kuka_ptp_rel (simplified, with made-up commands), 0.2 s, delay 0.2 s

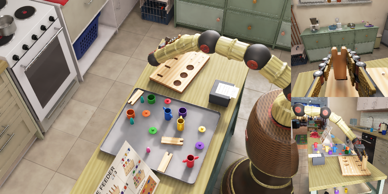R joints 30 65 17 53 -79 80 -45, 548 -606 125, -50 -83 -26, -85 52 -1, 36. Torso joints 249. Base. Camera 557 1012 1580, 9 -63 -77, -100 -6 -7

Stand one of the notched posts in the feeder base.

PTP_REL {A1 0.12, A2 0.36, A3 0.10, A4 -0.15, A5 -0.14, A6 -0.14, A7 0.29}
GRIP(27.7)
